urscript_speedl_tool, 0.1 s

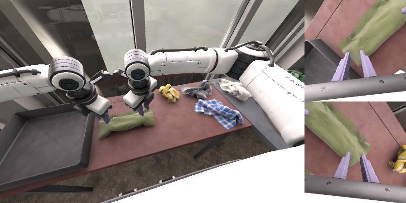R -39 390 288, 0 98 17, 60 -14 79, 30. L -216 390 242, -9 98 15, 90 14 -41, 30. Base. Head -14 49. Camera 1276, 0 75 66, 100 0 0

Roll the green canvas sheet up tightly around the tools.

speedl(in_tool([0.029, 0.025, 0.010, 0.14, -0.22, 0.54]), a=5) # right
rq_move(195) # right
speedl(in_tool([0.026, -0.027, 0.005, -0.16, -0.24, -0.54]), a=5) # left
rq_move(196) # left
set_base([0.000, 0.000, 0.00])
set_head([0.00, 0.00])
